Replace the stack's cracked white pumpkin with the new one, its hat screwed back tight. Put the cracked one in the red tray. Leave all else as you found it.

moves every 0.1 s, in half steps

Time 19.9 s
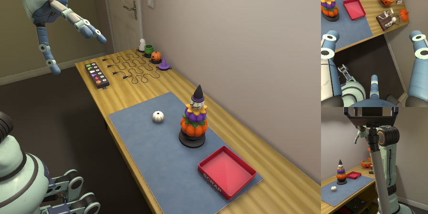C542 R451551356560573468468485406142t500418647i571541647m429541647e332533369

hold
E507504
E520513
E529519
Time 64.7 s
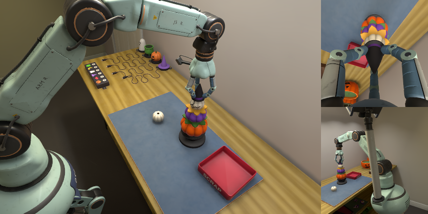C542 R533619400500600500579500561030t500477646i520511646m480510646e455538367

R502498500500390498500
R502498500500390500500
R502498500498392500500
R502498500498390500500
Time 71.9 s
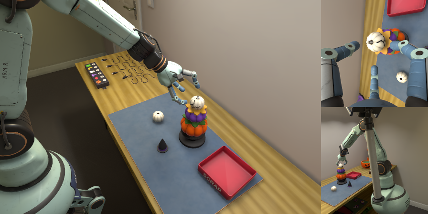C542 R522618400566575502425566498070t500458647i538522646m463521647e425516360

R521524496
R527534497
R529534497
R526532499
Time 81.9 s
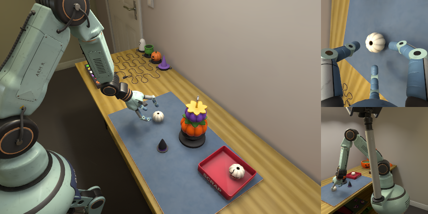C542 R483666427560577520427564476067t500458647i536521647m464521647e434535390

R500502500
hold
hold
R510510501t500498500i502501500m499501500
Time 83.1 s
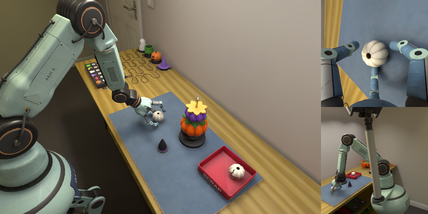C542 R492678429560577520427563476070t500457647i537521647m463521647e442546395

R504502500
R500500500
hold
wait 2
Rt500505500i495497500m504497500
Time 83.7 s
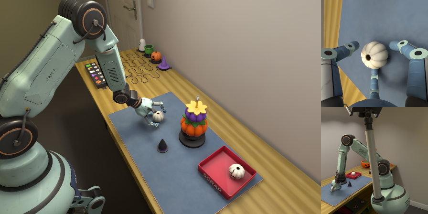C542 R492678429560577520427564476070t500457647i537521647m463521647e442546395

hold
Rt500505500i495497500m505498500
Rt500505500i495497500m505498500
Rt500506500i495497500m505498500
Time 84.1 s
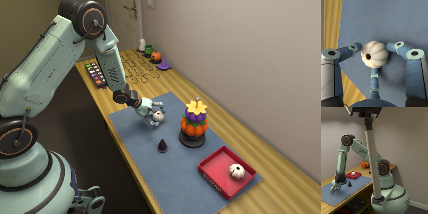C542 R492678429560577520427564476056t500464647i531518647m469518647e442546395

Rt500506500i495497500m505497500
Rt500506500i494497500m505497500
Rt500503499i495498498m504498499
Rt500507497i489494495m510494496
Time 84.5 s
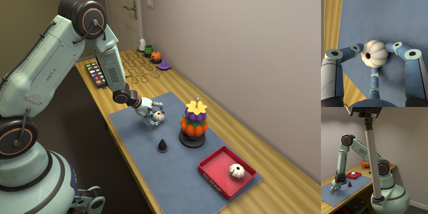C542 R492678429560577520427564476051t500467647i529517647m470517647e442546395

Rt500512495i483490493m516490493
R500492500t500514495i482490493m518490493
R500478500
R502460500
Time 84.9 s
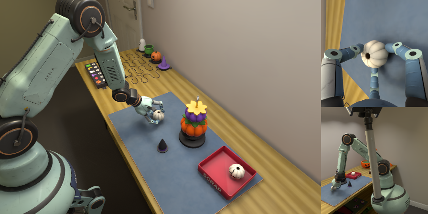C542 R492675429560577520427564476049t500468646i528516646m471517646e441544394

R502440498500504500500
R504422496500506498500
R504410496500508498500
R507402495500510500500
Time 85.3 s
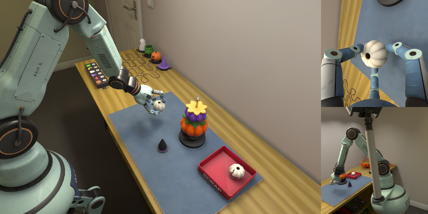C542 R493657428562577518426564479049t500468646i528516646m471517646e434533386

R507402495500510500500
R509398495500510500500
R509400495498508500500
R513404491498510500500
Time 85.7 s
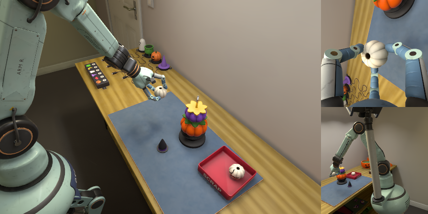C542 R495635427563576513425564484049t500468646i528516646m471517646e425521374

R520408484500512500500
R533412476500512498500
R546422465500512498500
R557438458500512500500
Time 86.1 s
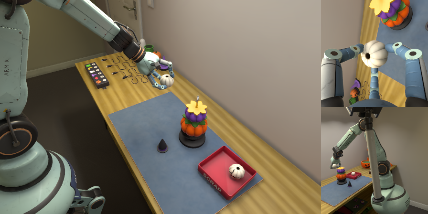C542 R503616421565576508424565492049t500468646i528516646m471517646e419515364

R570452452498512500500
R570470450498510498500
R562486453500508498500
R548494463500506498500
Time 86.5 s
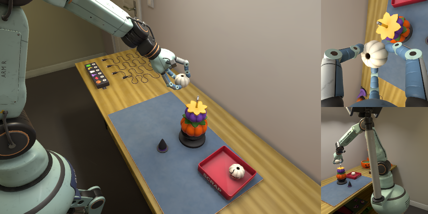C542 R517611410565576503424565497049t500468646i528516646m471517646e421515361

R535498476
R520500486498502500500
hold
hold
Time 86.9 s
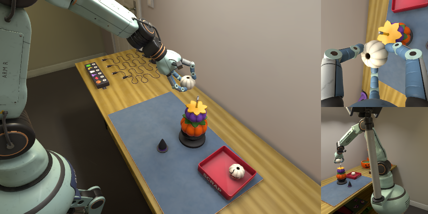C542 R521611408565576502424565497049t500468646i528516646m471517646e423516361

hold
hold
R511500491
R524500481502500498500
R535502472
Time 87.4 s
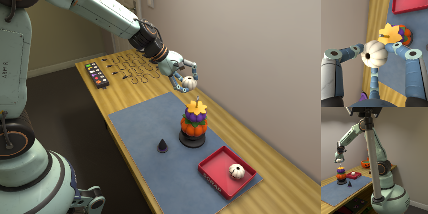C542 R524611406566575502425566498049t500468646i528516646m471517646e424516360

R540502466502500498500
R535506472
R524512481500500498500
R511516489
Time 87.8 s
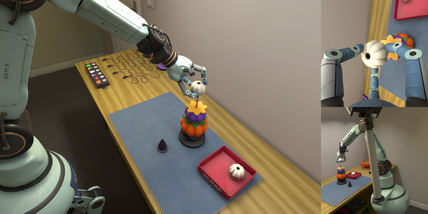C542 R531612400566575503425566498049t500468646i528516646m471517646e428517360

R504516496
R500514500
R500512500
R500514500
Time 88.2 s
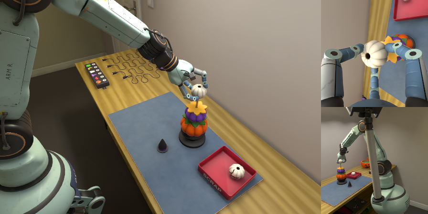C542 R532616400567575503425567498049t500468646i528516646m471517646e429518361

R500516500
R500524500
R500532500
R500536500i482492494m518492494
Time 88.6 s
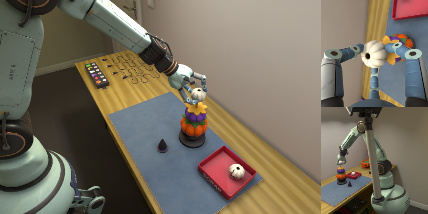C542 R532621400567574503426567498049t500468646i528516646m471516646e432520362

R500536500
R500532500
R498530500
R498520498
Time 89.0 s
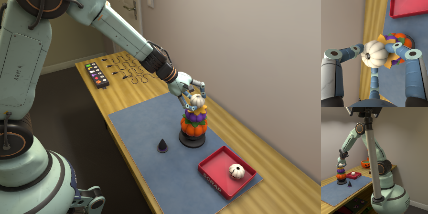C542 R532628400567575503425567498049t500469646i528516647m471517646e435522364

R500514498
R500508498
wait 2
Rt500506498i491495497m509495497
Rt500501500i500500501m501500500
Rt500498500i502501500m498501500
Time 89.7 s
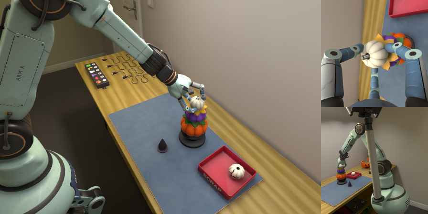C542 R532630400567575503425567498051t500467646i529516647m470517647e436523365

Rt500496500i503502500m497502500
Rt500492500i507505500m494504500
Ri507504500m494504500
Ri504503500m497502500
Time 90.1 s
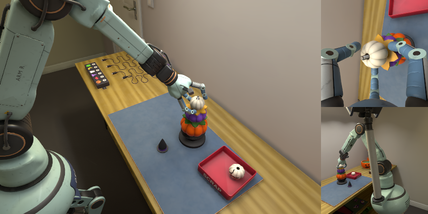C542 R532630399567575503425567498066t500460646i535520647m464521647e436523365

Rm499500500
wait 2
R494494501
R484482500
R468468496
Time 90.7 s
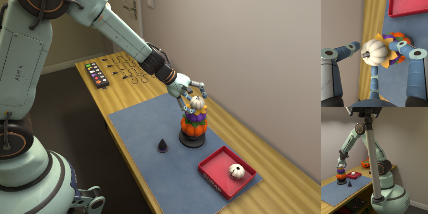C542 R530628400567575503425567498067t500459646i536521647m464521647e434522364

R454456495
R437458485499500506500
R425468469498498518500
R418486456497498526500
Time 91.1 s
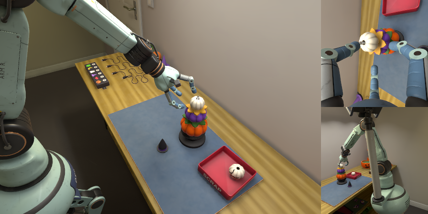C542 R517620396562578503422563497067t500459646i536521647m464521647e422515357

R417508450498498532500
R427530455498496536500
R447552468496496534500
R470572480496496534500
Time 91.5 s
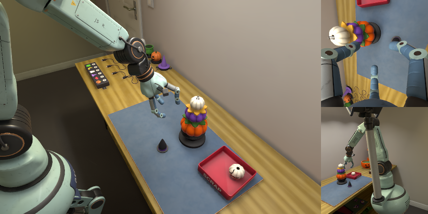C542 R501626387543590503410543494067t500459646i536521647m464521647e417512353

R483588486496496536500
R493594493496496536500
R498600498498496534500
R502598500499496530500
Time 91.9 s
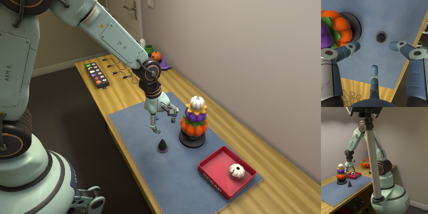C542 R498646385517598501402517491067t500459646i536521647m464521647e434520359

R502588498497496526500
R502570500498498520500
R502546500500500514500
R500526498501500508500
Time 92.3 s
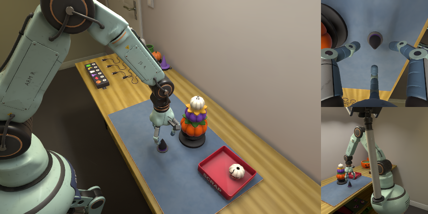C542 R498662385501600500401501489067t500459646i536521647m464521647e448531364

hold
hold
hold
R500516502t500511500i490494500m510494500
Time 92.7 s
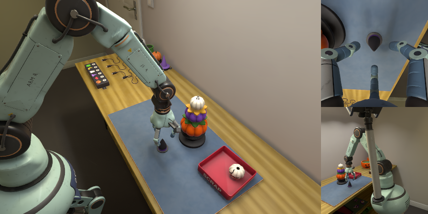C542 R498664384500600501401500489066t500459646i535521647m464521647e449532364

R500534502t500503500i495497499m505497499
R502542502t500503500i497497500m503498500
R502542502t500505500i496497500m504498500
R500540502t500505500
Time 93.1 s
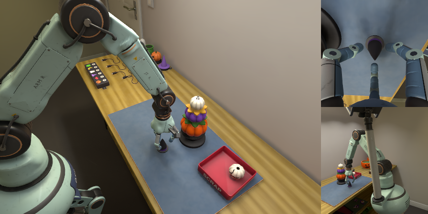C542 R498673385500600500401500489050t500467647i528516647m471517647e453536366

R498538500t500504500m504498500
R500532500t500504499i493496498m506497498
R500526500t500501500i499499500m501500500
R500516500i501501500
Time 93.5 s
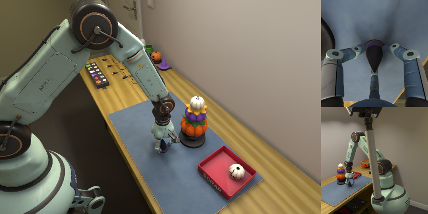C542 R498679385500600500401500489041t500471646i524514646m475515646e457541368

Rm499501501
hold
hold
Rt500505500i496497500m504497500
hold
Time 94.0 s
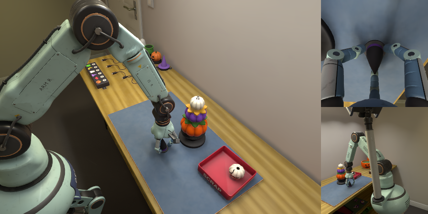C542 R498679385500600500401500489040t500473647i524514647m476514647e457541368

Rt500505500i496498500m504497500
Rt500505500i496498500m504497500
Rt500505500i495498500m504498500
Rt500503499i496497498m504498498
Rt500508496i489493494m512493494
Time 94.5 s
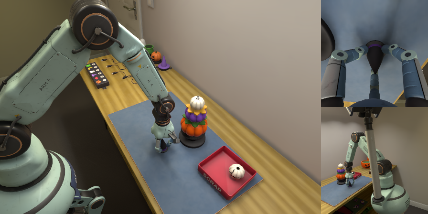C542 R498679385500600500401500489033t500477647i521513647m478513647e457541368

Rt500513493i482489490m518489490
R500492500t500515493i481490490m519489490
R500478500t500512495i485492493m516491493
R500456500500498500500t500509497i488494495m513493495
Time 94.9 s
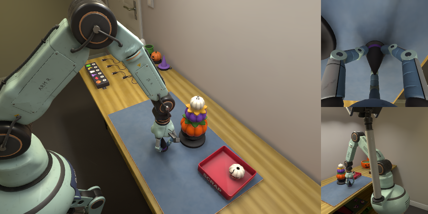C542 R498677385500600501401500489031t500477646i521511646m480512646e456540367

R500436500m513492494
R504420500i487494495
R506406501498498500500t500509496
R506400503498496502500t500511495i485493493m515491493
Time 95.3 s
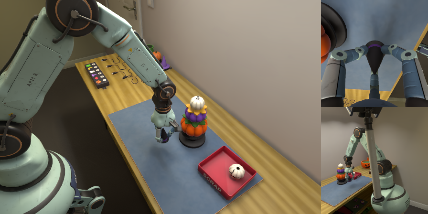C542 R499660385500600500401501487031t500477646i521511646m479512646e447530364

R504398504t500513494i484492492m517490491
R506400503500498500500t500514494i482491491m519489490
R508398503500496500500
R513400506
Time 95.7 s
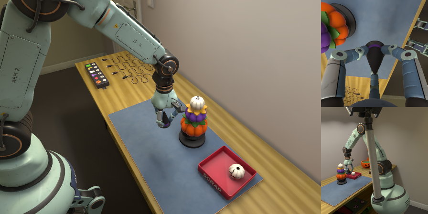C542 R500638386500600500401500485030t500478646i520511646m479512646e436521359

R521400508500498502500
R535410514500496502500
R552420522500496500500
R563442527500496500500
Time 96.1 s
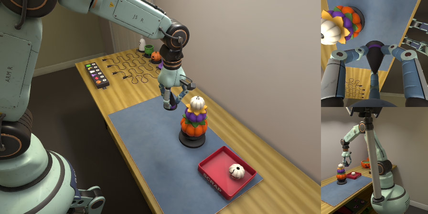C542 R507617389500600500402500482030t500478646i520511646m480512646e434520358

R565464530
R556484524
R540494519
R523500511
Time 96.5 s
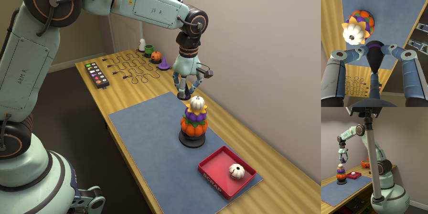C542 R519612394499600500402499481030t500478646i520511646m480512646e443526361

hold
R502500500
hold
hold
R513500506
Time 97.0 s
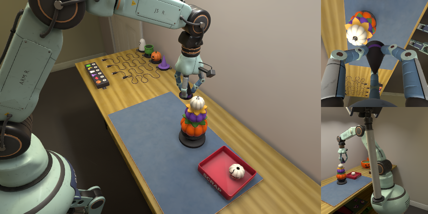C542 R521612395500600500402500481030t500478646i520511646m480512646e443527362

R529500513
R544502519
R550504522
R544506517
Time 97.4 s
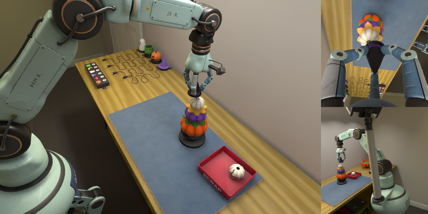C542 R530612399499600500402499481030t500478646i520511646m480512646e451534365

R531508514
R515514506
R506518503
R500516500
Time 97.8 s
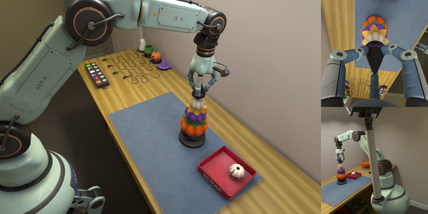C542 R533616401500600500402500481030t500478646i520511646m480512646e455538366

R500512500
R500510500i481492491
R500510500
hold
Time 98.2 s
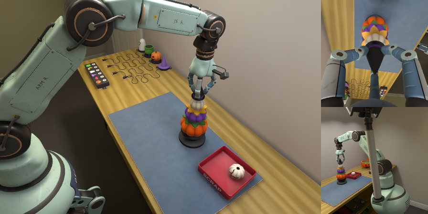C542 R533618400500600500402500481030t500478646i520512646m479512646e455538367

hold
R500500500
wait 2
R500504500
R500508500500506500500
R500506500500546500500
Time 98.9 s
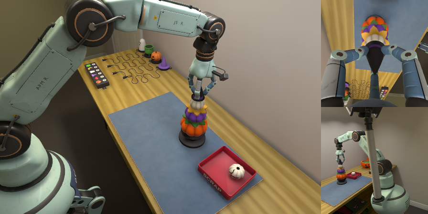C542 R533619400500600500401500488030t500478646i520512646m480512646e455539367

R500502500500588500500
R500500500500606500500
R500500500500608500500
R498500502500610500500
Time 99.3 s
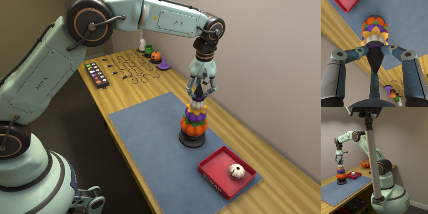C542 R533619400500600500422500562030t500478646i520512646m480512646e455539366

R500500502500610498500
R500500502500612498500
R500500502502612500500
R500502502502610500500
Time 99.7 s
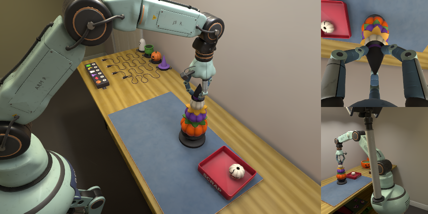C542 R533619400500600500494500600030t500478646i520511646m480512646e455538366

R500500502500610500500
R500500502500610500500
R500502502502610500500
R502500502502612498500
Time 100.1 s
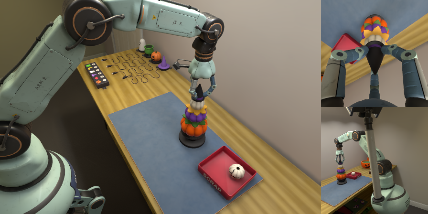C542 R533619400500600500570500571030t500478646i520511646m480512646e455538366

R502500502500610500500
R502502502500610500500
R502502502500608498500
R502500502500610498500t500513494i481493491
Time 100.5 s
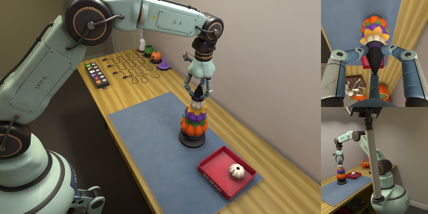C542 R533619400500600499600500496030t500478646i520512646m479512646e455538367

R502500502502612500500
R502500502502610500500
R502500500500610498500
R502500500500612498500
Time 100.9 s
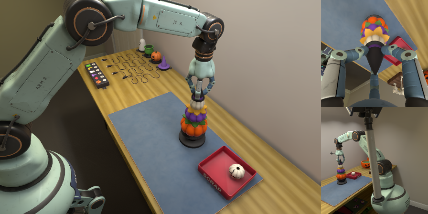C542 R533619401500600500564500423030t500478646i520512646m479512646e455538367

R502500500500612500500
R502500500500610500500
R502500500500610500500
R502500500500610498500
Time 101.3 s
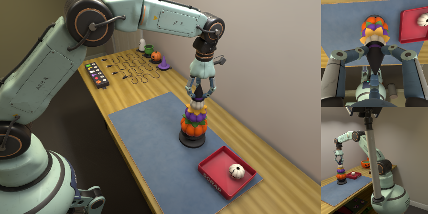C542 R533619401500600500485500401030t500478646i520512646m479512646e455539367

R500500500500612498500
R500500500500610500500
R500500500500602500500
R500500500500562500500
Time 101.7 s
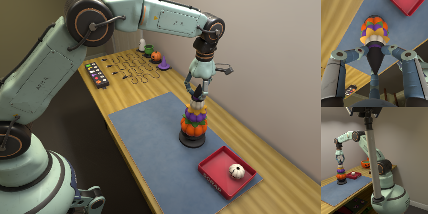C542 R533619400500600500421500439030t500478646i520512646m479512646e455539367

R500500500500522500500
hold
Rt500508497i487496495m513492494
Rt500506498i490497497m510494496
R498498500t500502499i496499499m504498499
Rt500499500i501500500m499500500
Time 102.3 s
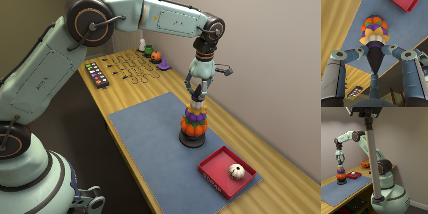C542 R533619400500600500418500442032t500477646i521512646m479512646e455539367

R498498500500498500500t500497500i502501500m498501500
R498498500500490500500t500497500i503502500m497502500
R498500500500452500500i502502499
R500500500500412500500
